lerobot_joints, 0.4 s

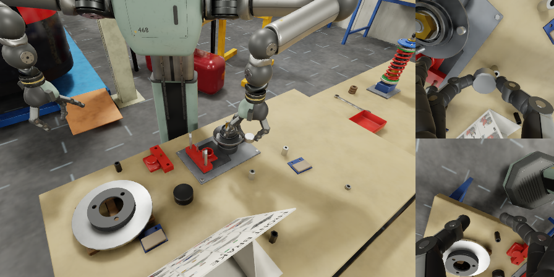R joints 122 71 -125 133 -80 4 -6, 374 -342 192, 0 -1 -100, -91 42 0, 41, tips 0 -30 145, 23 102 129, 0 29 146, -23 103 129. L joints 108 66 -117 130 -78 -2 41, 390 318 159, 0 2 -100, 36 93 2, 28, tips 0 23 144, 23 -79 145, 0 -22 146, -23 -77 145. Torso joints 799. Base. Camera 1016 174 707, -74 0 -67, -1 100 1
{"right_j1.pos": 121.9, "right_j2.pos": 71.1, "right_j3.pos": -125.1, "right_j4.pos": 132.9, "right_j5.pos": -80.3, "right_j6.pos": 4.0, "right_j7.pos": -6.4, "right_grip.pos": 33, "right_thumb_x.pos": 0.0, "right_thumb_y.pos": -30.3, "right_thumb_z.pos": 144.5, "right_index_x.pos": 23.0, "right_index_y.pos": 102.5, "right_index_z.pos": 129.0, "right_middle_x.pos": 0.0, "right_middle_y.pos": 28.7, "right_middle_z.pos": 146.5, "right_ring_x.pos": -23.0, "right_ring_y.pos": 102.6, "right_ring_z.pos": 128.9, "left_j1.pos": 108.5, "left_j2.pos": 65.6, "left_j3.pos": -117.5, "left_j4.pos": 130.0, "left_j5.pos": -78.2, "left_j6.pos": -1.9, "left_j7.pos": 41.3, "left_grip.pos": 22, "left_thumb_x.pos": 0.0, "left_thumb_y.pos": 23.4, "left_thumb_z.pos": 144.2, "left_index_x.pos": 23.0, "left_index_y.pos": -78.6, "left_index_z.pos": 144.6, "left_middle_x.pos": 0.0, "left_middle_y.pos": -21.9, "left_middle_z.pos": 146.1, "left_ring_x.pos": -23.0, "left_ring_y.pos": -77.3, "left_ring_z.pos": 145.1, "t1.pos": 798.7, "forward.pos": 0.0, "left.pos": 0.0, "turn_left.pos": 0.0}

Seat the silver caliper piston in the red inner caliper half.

{"right_j1.pos": 121.9, "right_j2.pos": 71.2, "right_j3.pos": -125.1, "right_j4.pos": 132.9, "right_j5.pos": -80.3, "right_j6.pos": 4.0, "right_j7.pos": -6.5, "right_grip.pos": 33, "right_thumb_x.pos": 0.0, "right_thumb_y.pos": -30.4, "right_thumb_z.pos": 144.5, "right_index_x.pos": 23.0, "right_index_y.pos": 102.6, "right_index_z.pos": 128.9, "right_middle_x.pos": 0.0, "right_middle_y.pos": 29.1, "right_middle_z.pos": 146.7, "right_ring_x.pos": -23.0, "right_ring_y.pos": 102.0, "right_ring_z.pos": 129.3, "left_j1.pos": 108.3, "left_j2.pos": 64.6, "left_j3.pos": -116.8, "left_j4.pos": 131.1, "left_j5.pos": -78.2, "left_j6.pos": -1.8, "left_j7.pos": 31.6, "left_grip.pos": 10, "left_thumb_x.pos": 0.0, "left_thumb_y.pos": -6.8, "left_thumb_z.pos": 129.7, "left_index_x.pos": 23.0, "left_index_y.pos": -78.6, "left_index_z.pos": 144.6, "left_middle_x.pos": 0.0, "left_middle_y.pos": 21.5, "left_middle_z.pos": 120.4, "left_ring_x.pos": -23.0, "left_ring_y.pos": -77.8, "left_ring_z.pos": 145.0, "t1.pos": 798.7, "forward.pos": 0.0, "left.pos": -0.1, "turn_left.pos": 0.0}
